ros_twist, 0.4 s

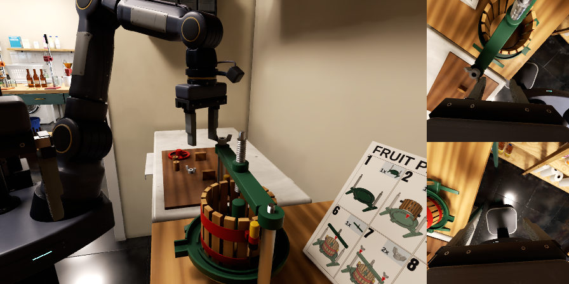R 445 26 279, 0 0 -100, 0 -100 0, 110. L 314 396 263, 0 0 -100, 6 -100 0, 52. Base. Camera 731 68 436, -71 62 -33, 65 76 1

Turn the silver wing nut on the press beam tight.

right_twist: {linear: {x: 0.000, y: -0.001, z: 0.000}, angular: {x: 0.00, y: 0.00, z: 0.00}}
right_gripper: {position: 0.110}
left_twist: {linear: {x: 0.038, y: 0.114, z: -0.001}, angular: {x: 0.00, y: -0.01, z: 0.66}}
left_gripper: {position: 0.052}
cmd_vel: {linear: {x: 0.000, y: 0.000}, angular: {z: 0.000}}
